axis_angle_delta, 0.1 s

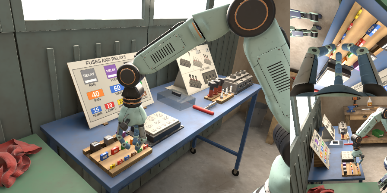R 432 102 64, -6 1 -100, 96 -26 -6, 20, tips 0 -18 147, 15 9 147, -15 9 147. Base. Camera 107 652 507, 43 -82 -38, -88 -48 4

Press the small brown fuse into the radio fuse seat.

position: 0.0 0.0 -0.9; rotation: 0.44 0.01 -0.90 0.1; gripper: 2.0; thumb: 0.0 0.0 0.0; index: 0.0 0.1 0.0; middle: 0.0 0.1 0.0
